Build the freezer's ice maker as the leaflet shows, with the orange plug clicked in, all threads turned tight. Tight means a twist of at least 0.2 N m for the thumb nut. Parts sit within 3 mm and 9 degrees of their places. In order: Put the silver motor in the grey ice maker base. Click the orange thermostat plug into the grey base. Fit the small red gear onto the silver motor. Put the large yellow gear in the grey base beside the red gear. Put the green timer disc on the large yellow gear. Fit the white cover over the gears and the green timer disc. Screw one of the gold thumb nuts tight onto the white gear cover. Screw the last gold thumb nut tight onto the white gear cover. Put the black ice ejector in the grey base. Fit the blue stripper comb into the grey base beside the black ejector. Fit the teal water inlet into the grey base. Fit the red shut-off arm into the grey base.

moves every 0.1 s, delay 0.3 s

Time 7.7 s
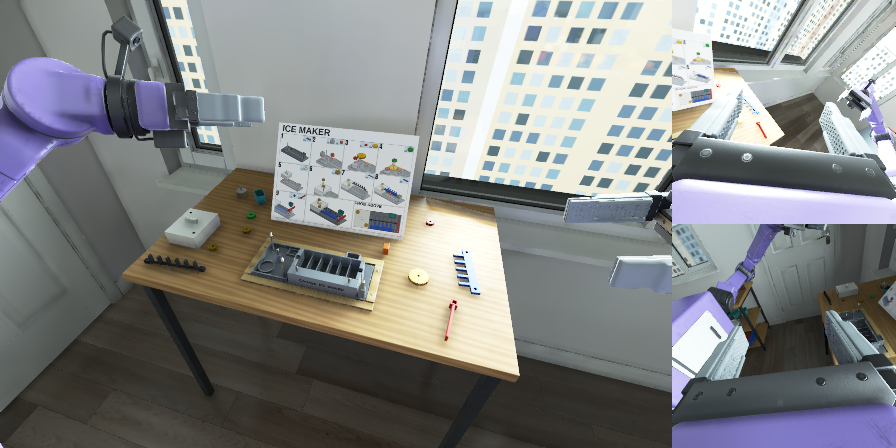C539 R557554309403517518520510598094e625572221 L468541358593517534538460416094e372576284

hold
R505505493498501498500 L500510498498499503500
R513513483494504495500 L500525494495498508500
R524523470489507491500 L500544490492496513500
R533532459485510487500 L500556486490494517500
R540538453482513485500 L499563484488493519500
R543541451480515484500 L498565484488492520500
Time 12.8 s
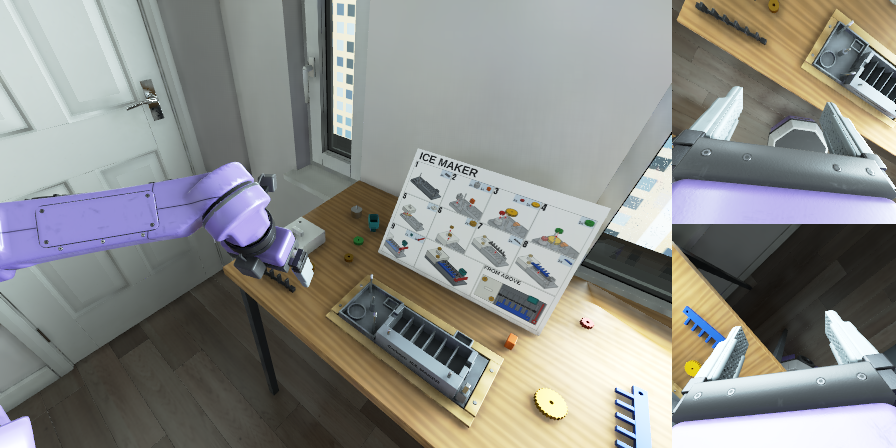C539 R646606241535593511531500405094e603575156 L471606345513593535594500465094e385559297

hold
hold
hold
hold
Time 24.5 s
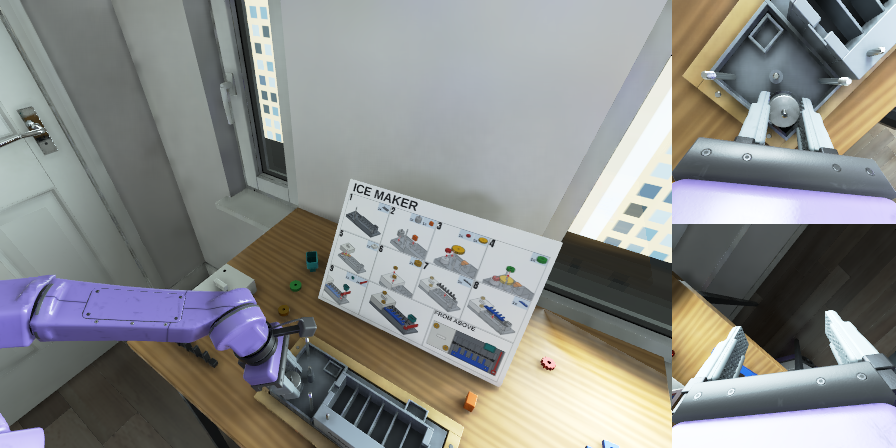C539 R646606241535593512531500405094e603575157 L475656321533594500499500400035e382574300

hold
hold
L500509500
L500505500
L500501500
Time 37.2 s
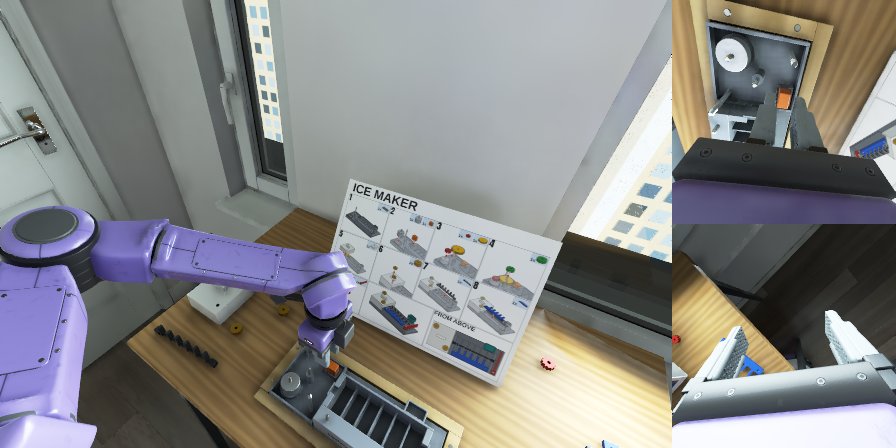C539 R639606255533593517545500411094e610575165 L487643330499600502557499582021e407568318

R451501558500477500500 L430475522506509505500
R447501555500477501500 L429476519505509506500
R444500551500477501500 L427477514505508506500
R441500548501477500500 L426477511505508506500
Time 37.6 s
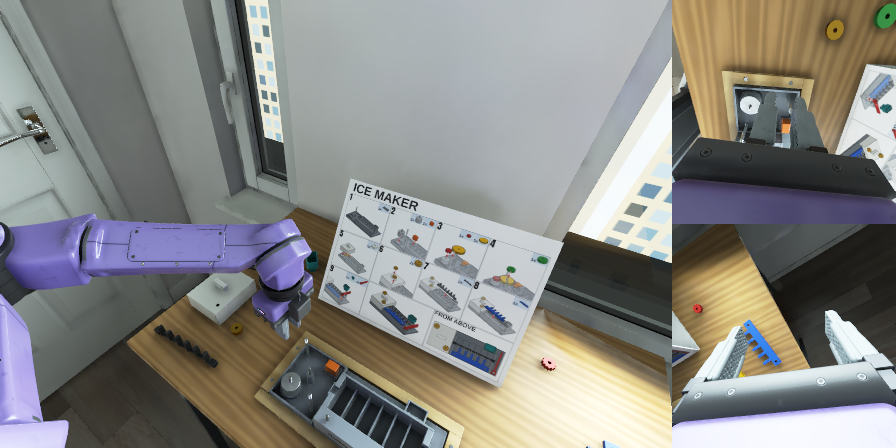C539 R626606275528593524566499425094e620576181 L467633338495599509564496577021e391566307

R439500544501477500500 L426478507505508506500
R437500540501477500500e508505557 L426477504505508506500
R441500535501479500500 L426478501505508506500
R448500530501482500500 L426477499505508506500
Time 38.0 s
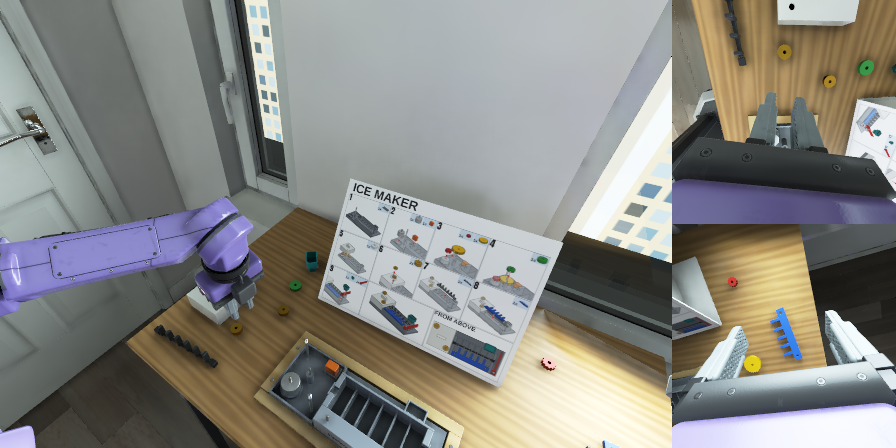C539 R608606291521593530583499444094e625577198 L444625342491598515571495570021e377573291

R462500521501487500500 L426477495505508507500e486538448
R478500512 L426476492505508507500e490529449
L426475489505508508500
R498500501500499501500 L427474487505508508500
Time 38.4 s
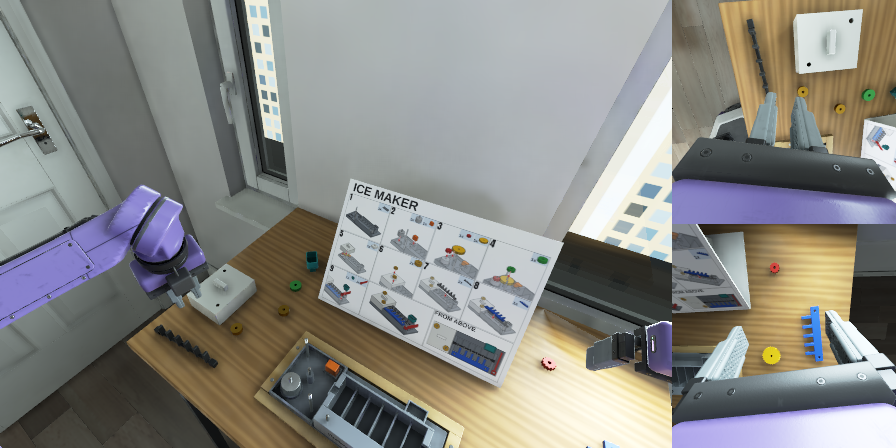C539 R591606301515593534593499462094e627578214 L422618343488597522578495563021e369588275

L433476487504508508500
L441479489504507507500
L456485492
L474491495
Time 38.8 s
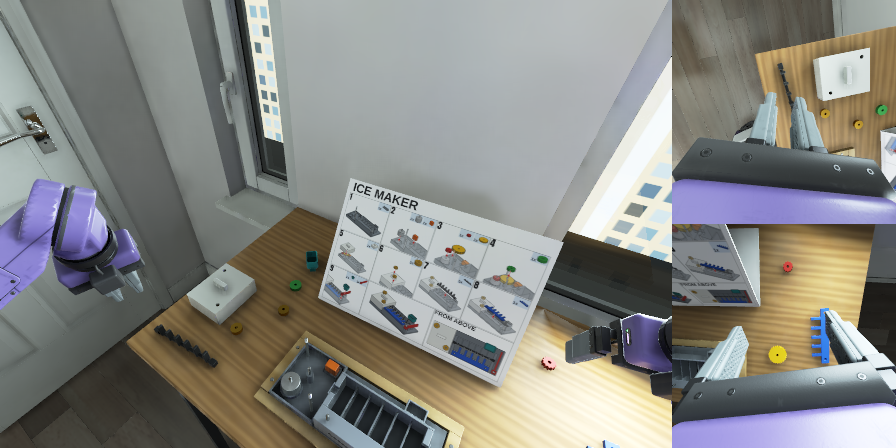C539 R588606302513593535594500465094e626578217 L399610340484594529583497555021e367594260

hold
L497499499500500502500
L499500500
hold
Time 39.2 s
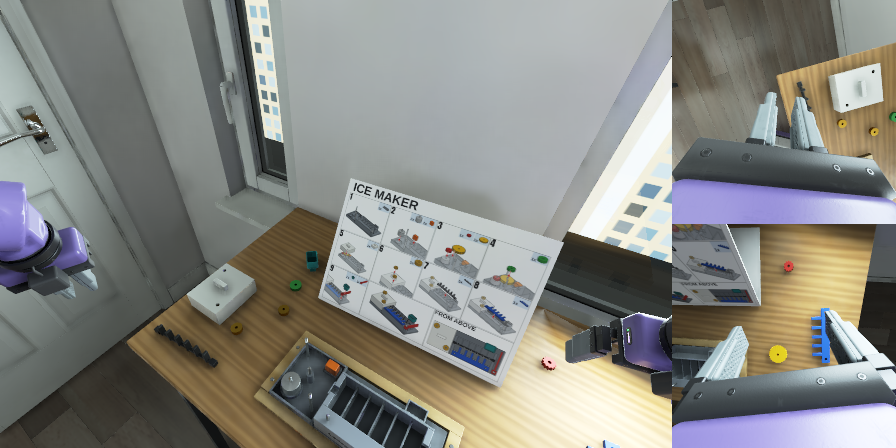C539 R588606302513593535594500465094e626578217 L388606337482593532586499552021e368595253

L500500500500500500500 B499500500
L500500500 B490500500
B475500499
B462500496
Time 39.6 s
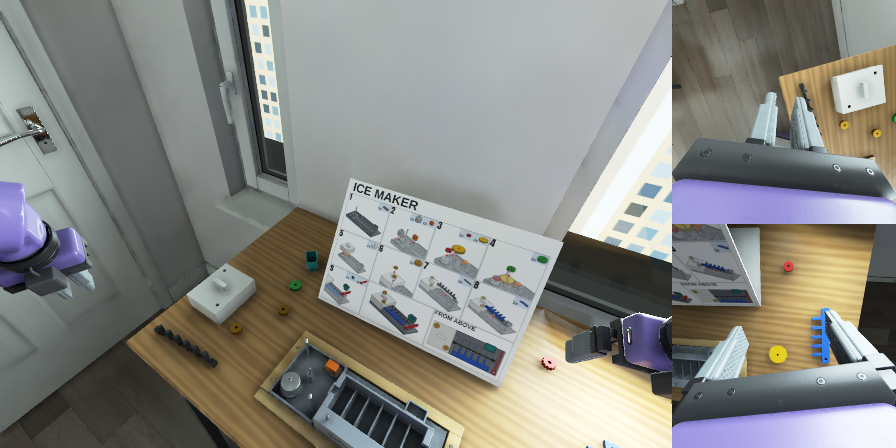C539 R588606302513593535594500465094e626578216 L388606337480593532585500552021e367595253

B460501489
B469501490
hold
hold
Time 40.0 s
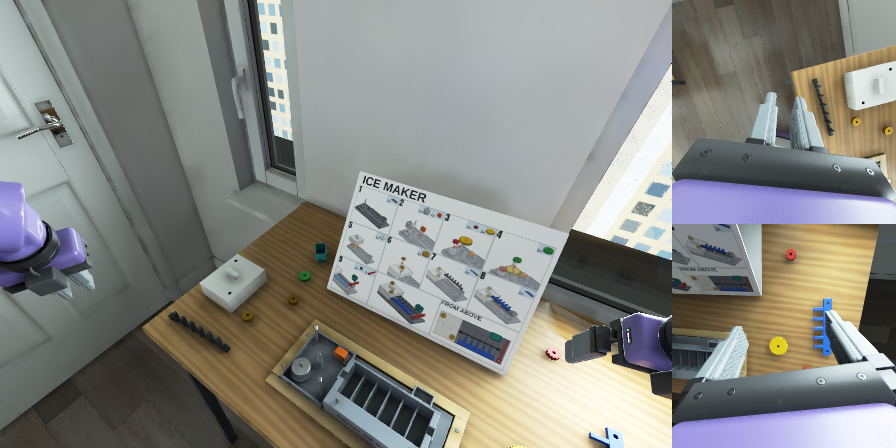C539 R588606303513593535594500465094e627578217 L388606338481593532585500552021e368595254

hold
hold
hold
hold
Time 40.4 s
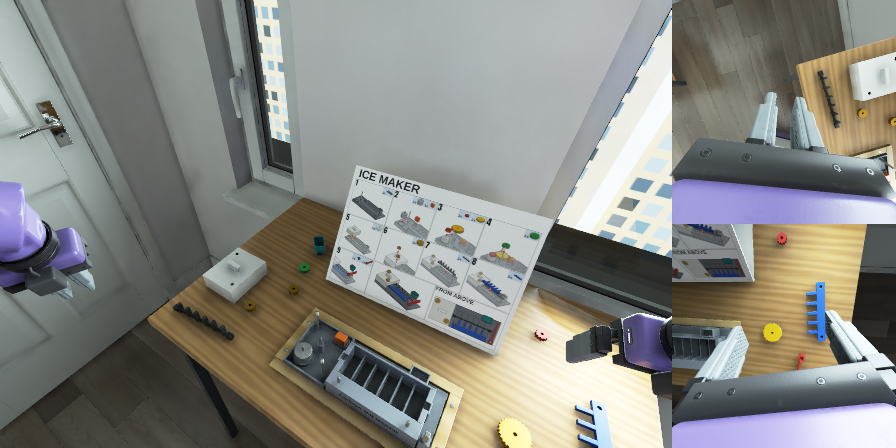C539 R588606302513593534594500465094e626578215 L388606337481593531586500552021e367595252

hold
hold
hold
hold
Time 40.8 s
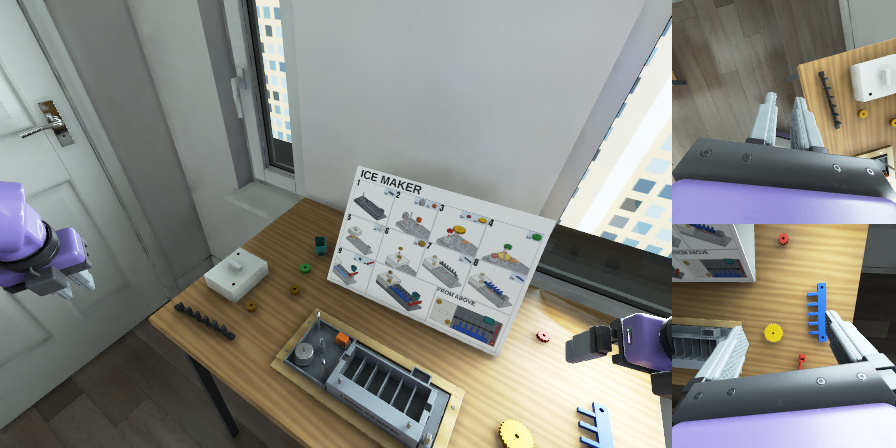C539 R588606302513593535594500465094e626578217 L388606337481593532585500552021e368595253

R504508508500498500500 B500500500
R508518519499495500500
R514530532498492499500
R518538541498489499460
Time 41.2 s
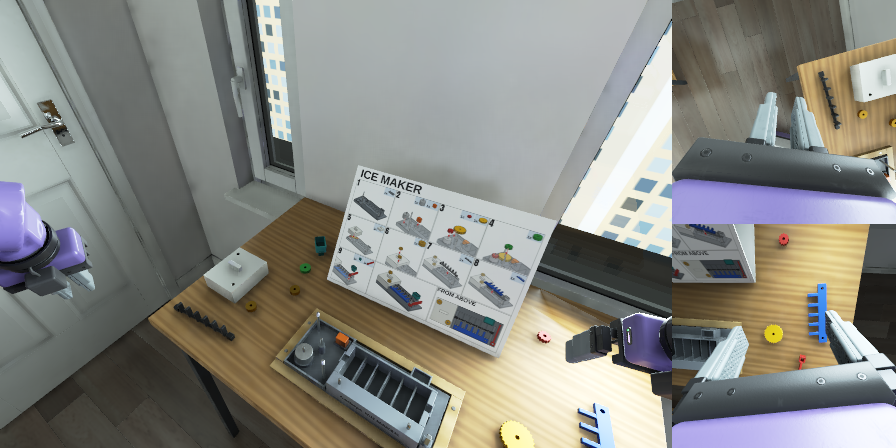C539 R588606303513593535594500465094e626578217 L388606337481593532585500552021e368595253

R520542545499488499460
R521544547499487499460
R521545548500487499485
R521545548500487499500
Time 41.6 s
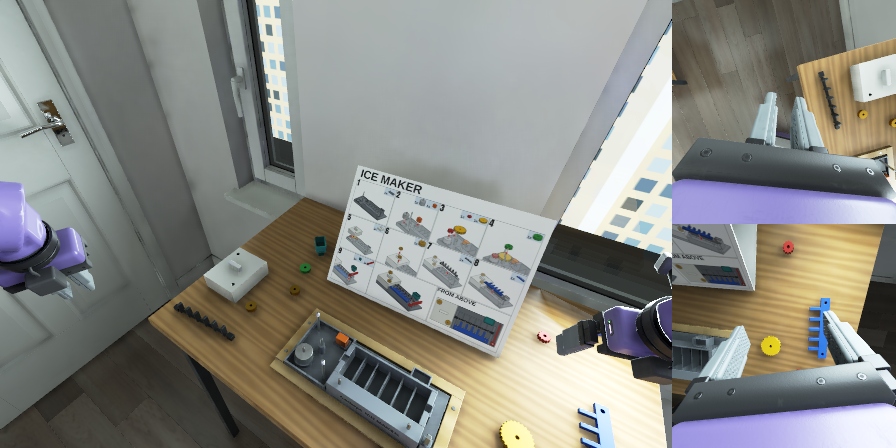C539 R593616314510594534597499475058e626581222 L388606337481593532586500552021e367595253

R521545548501487500500e490521528
R521545548502487500500
R520545547503487501500
R519545545503488501500
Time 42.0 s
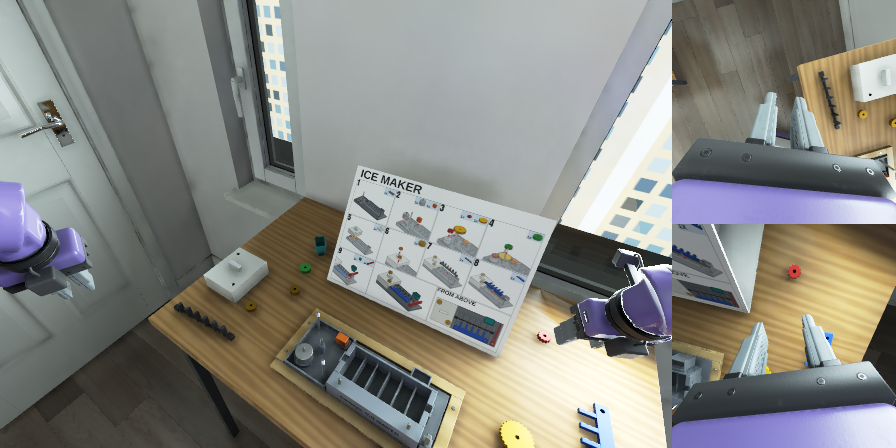C539 R600631329506594534599498489043e623586231 L388606337481593532585500552021e367595253

R514542534503491501500
R510538523502494501500
R505525512
hold
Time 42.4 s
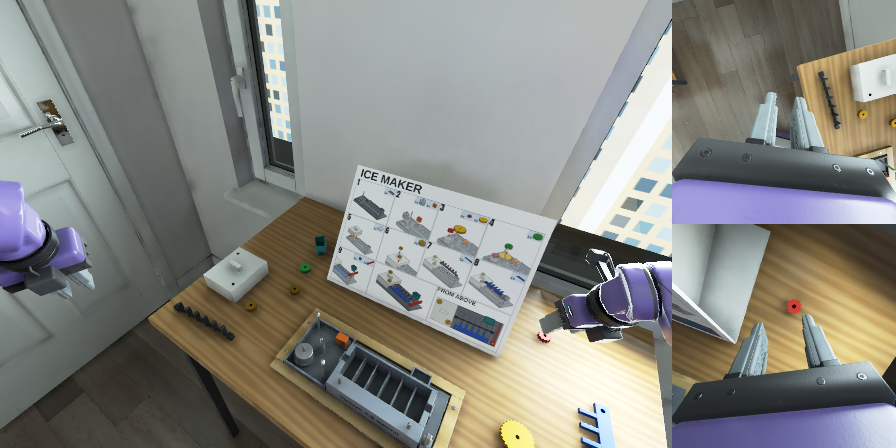C539 R606645343500593536600500502043e619593240 L388606337481593532585500552021e367595253

R501504501
hold
hold
R500500500
